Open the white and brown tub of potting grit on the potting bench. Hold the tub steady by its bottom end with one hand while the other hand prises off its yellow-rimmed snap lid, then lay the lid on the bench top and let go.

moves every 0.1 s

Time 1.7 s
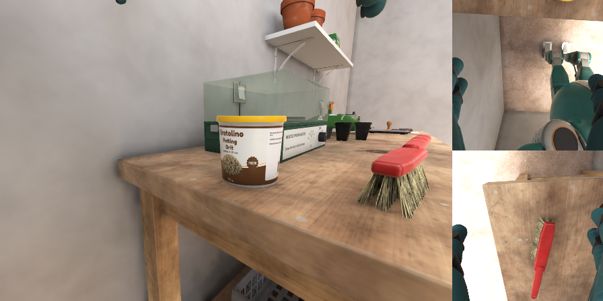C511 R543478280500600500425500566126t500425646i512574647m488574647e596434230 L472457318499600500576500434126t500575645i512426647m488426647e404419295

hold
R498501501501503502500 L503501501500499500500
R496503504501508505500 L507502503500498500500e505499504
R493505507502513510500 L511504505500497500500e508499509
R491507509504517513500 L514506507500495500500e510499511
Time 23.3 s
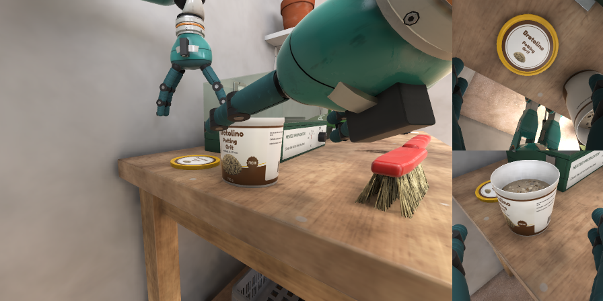C511 R515506304487537592599500514126t500425646i512574647m488574647e586520234 L481500360500600500598500480126t500576645i512426647m488426647e416441324

done
